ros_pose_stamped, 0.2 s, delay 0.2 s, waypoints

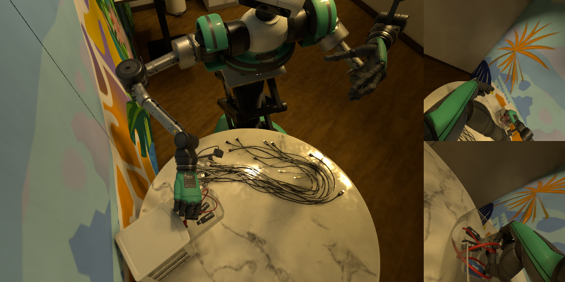R 621 -437 138, 37 -39 -84, 92 8 37, 5, tips 18 28 107, 20 50 108, 7 44 68, -10 41 61, -21 40 55. L 490 25 432, -1 -98 -21, -100 0 5, 96, tips 15 12 123, 21 -106 124, 4 -106 125, -13 -107 122, -28 -104 102. Camera 878 -379 859, -56 9 -82, 26 96 -7
right_pose: {position: {x: 0.6210, y: -0.4371, z: 0.1384}, orientation: {x: 0.679, y: 0.679, z: -0.006, w: 0.281}}
right_gripper: {position: 0.0046}
right_thumb: {thumb_x: 0.0176, thumb_y: 0.0277, thumb_z: 0.1066}
right_index: {index_x: 0.0200, index_y: 0.0503, index_z: 0.1075}
right_middle: {middle_x: 0.0065, middle_y: 0.0443, middle_z: 0.0684}
right_ring: {ring_x: -0.0097, ring_y: 0.0415, ring_z: 0.0605}
right_little: {little_x: -0.0211, little_y: 0.0402, little_z: 0.0548}
left_pose: {position: {x: 0.4897, y: 0.0246, z: 0.4320}, orientation: {x: 0.559, y: -0.540, z: 0.431, w: 0.457}}
left_gripper: {position: 0.0960}
left_thumb: {thumb_x: 0.0150, thumb_y: 0.0120, thumb_z: 0.1231}
left_index: {index_x: 0.0211, index_y: -0.1056, index_z: 0.1242}
left_middle: {middle_x: 0.0040, middle_y: -0.1062, middle_z: 0.1253}
left_ring: {ring_x: -0.0126, ring_y: -0.1069, ring_z: 0.1215}
left_little: {little_x: -0.0281, little_y: -0.1044, little_z: 0.1022}

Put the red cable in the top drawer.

right_pose: {position: {x: 0.6219, y: -0.4373, z: 0.1387}, orientation: {x: 0.678, y: 0.677, z: 0.000, w: 0.286}}
right_gripper: {position: 0.0053}
right_thumb: {thumb_x: 0.0176, thumb_y: 0.0321, thumb_z: 0.1059}
right_index: {index_x: 0.0180, index_y: 0.0613, index_z: 0.1075}
right_middle: {middle_x: 0.0065, middle_y: 0.0443, middle_z: 0.0734}
right_ring: {ring_x: -0.0097, ring_y: 0.0420, ring_z: 0.0615}
right_little: {little_x: -0.0208, little_y: 0.0396, little_z: 0.0600}
